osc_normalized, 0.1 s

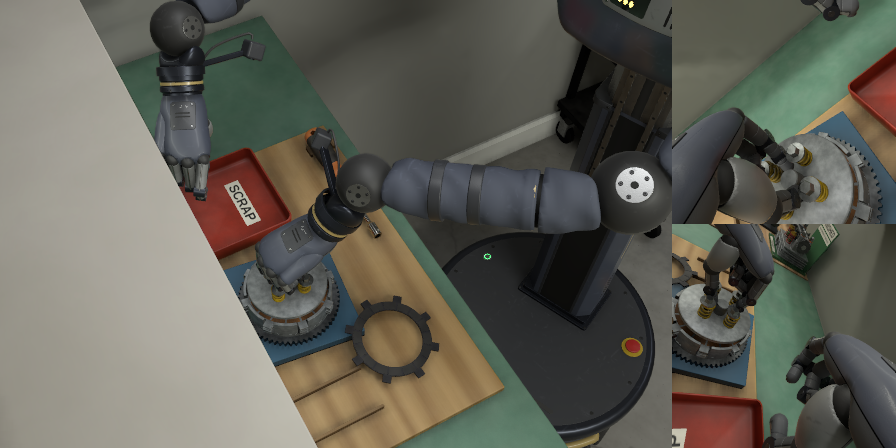R 547 -407 159, 8 8 -99, 74 66 11, 20, tips 17 23 106, 17 71 107, 6 43 74, -10 40 66, -21 39 59. L 566 -238 106, -3 -6 -100, -87 49 -1, 7, tips 16 -31 124, 17 -60 125, 7 -45 63, -10 -43 56, -22 -42 51. Base. Camera 999 203 1117, -44 -36 -82, -63 78 0

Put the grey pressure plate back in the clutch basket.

[0.000, 0.000, 0.000, 0.000, 0.000, 0.000, 0.59, 0.000, 0.000, 0.000, 0.000, 0.000, 0.000, 0.000, 0.000, 0.000, 0.000, 0.000, 0.000, 0.000, 0.000, 0.000, 0.000, -0.001, -0.006, 0.000, 0.000, 0.000, 1.00, 0.000, 0.000, 0.000, 0.000, 0.000, 0.000, 0.000, 0.000, 0.000, 0.000, 0.000, 0.000, 0.000, 0.000, 0.000, 0.000, 0.000, 0.000]
